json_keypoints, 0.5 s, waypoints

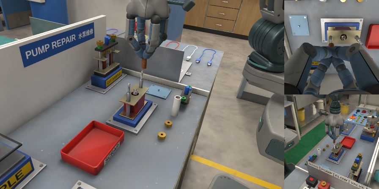R 499 238 196, 0 0 -100, 54 84 -1, 0, tips 0 -9 157, 9 0 157, 0 10 157, -10 0 157. Camera 186 699 408, 47 -70 -54, -80 -60 7
{"arm": {"points": [499.0, 238.8, 315.7, 493.1, 229.9, 195.8, 504.0, 246.7, 195.6], "thumb": [0.0, -8.5, 156.6], "index": [8.7, 0.0, 157.4], "middle": [0.0, 10.3, 157.2], "ring": [-10.2, 0.0, 157.1]}}

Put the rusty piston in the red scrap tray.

{"arm": {"points": [483.3, 403.0, 290.6, 477.6, 394.5, 170.7, 488.4, 411.3, 170.6], "thumb": [0.0, 4.5, 149.6], "index": [-13.6, 0.0, 142.9], "middle": [0.0, -11.0, 143.6], "ring": [11.0, 0.0, 143.7]}}
